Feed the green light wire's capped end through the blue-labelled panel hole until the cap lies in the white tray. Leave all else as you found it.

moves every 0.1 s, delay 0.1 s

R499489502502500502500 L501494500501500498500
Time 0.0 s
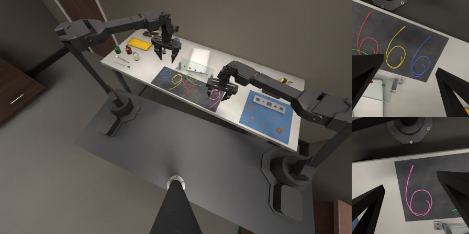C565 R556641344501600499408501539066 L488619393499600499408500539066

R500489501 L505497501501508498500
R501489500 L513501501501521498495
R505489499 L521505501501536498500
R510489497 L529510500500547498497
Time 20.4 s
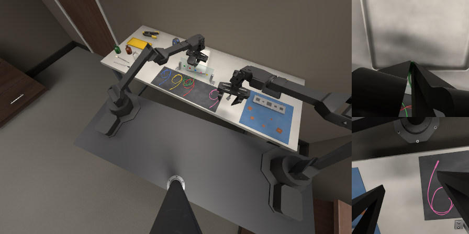C565 R570642338502600498408502539066 L538661429502600505587500452003

hold
L507470511506500494500
L512449522510500489500
L515435534515499486500
L516430543518499483500
L515437548520499483500
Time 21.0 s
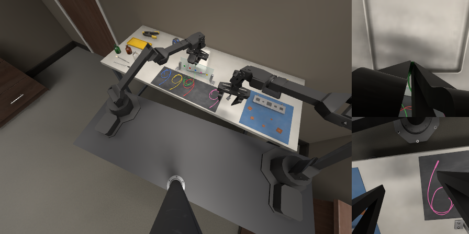C565 R570642338502600498408502539066 L540655433508599511587498452003

L515450551521499482500
L515468555521499483500
L516486557521499483500
L515500557521498484500
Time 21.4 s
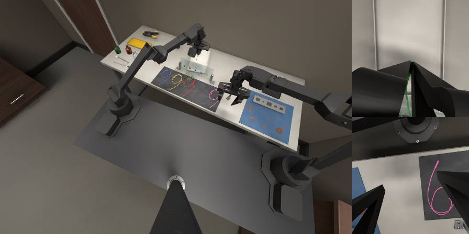C565 R570642338501600498408502539066 L544646446521594527587494452003

L514512554519498485500
L510522541514498488500
L505533526509499493500
L501537514
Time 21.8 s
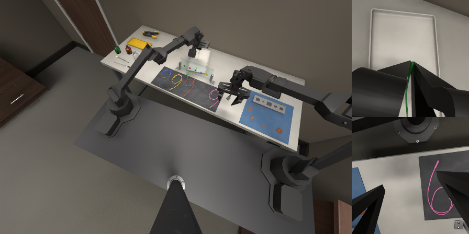C565 R570642338501600498408502539066 L548649461534583544587490451003

L500536506
L500529504
L499522503
L499512503
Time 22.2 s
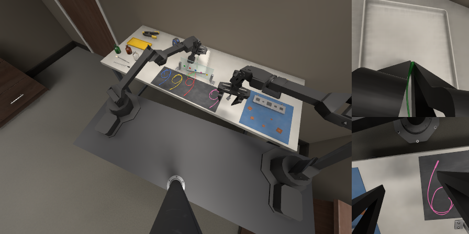C565 R570642338501600498408502539066 L549662464536581547587490451003

hold
hold
hold
hold
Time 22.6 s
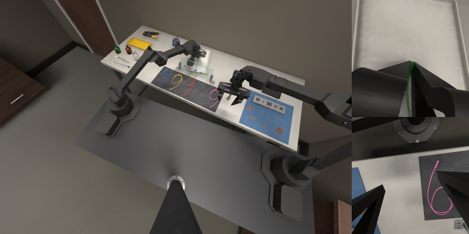C565 R570642338501600498408502539066 L549667464536581547587490451003

L500493503501499499517
hold
hold
L501492503
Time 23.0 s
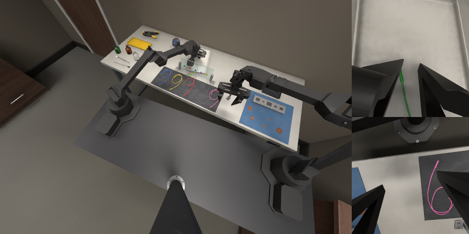C565 R570642338501600498408502539066 L548667464536581547587490452020

L502487503501500498500
L504464505503500496500
L506438507505500494503
L506420508
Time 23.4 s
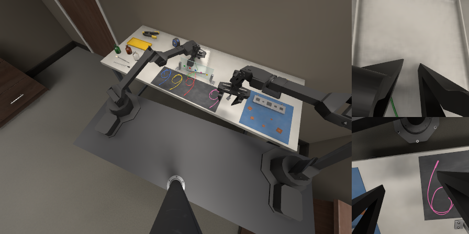C565 R570642338501600498408502539066 L548668464535581546587490452020

L506405508506500493505
L505395505
L502395500506500493518
L496401489503500497500
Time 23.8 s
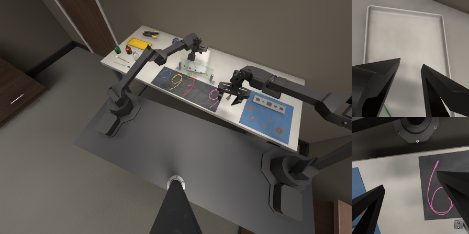C565 R570642338501600498408502539066 L548653464536581547587490452045

L491407478500500501514
L488418470497500505500
L487428468496500506507
L488437473497499504500
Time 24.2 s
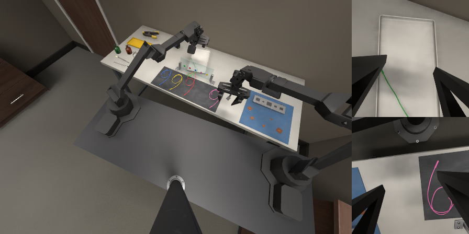C565 R570642338501600498408502539066 L544639456528587541588494453066

L491442480500499501500
L495447488502500498500
hold
hold
